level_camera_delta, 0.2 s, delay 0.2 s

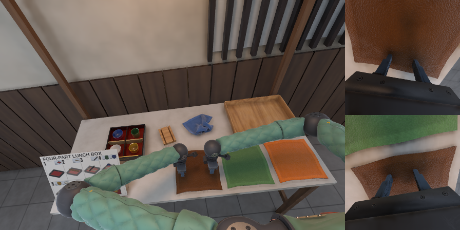R 120 1054 513, 0 100 0, 7 0 -100, 56. L -51 1053 503, 0 100 0, 6 0 -100, 55. Base. Camera 1878, -8 74 67, 99 10 0

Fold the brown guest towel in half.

R500500501 L502499499 B500500500
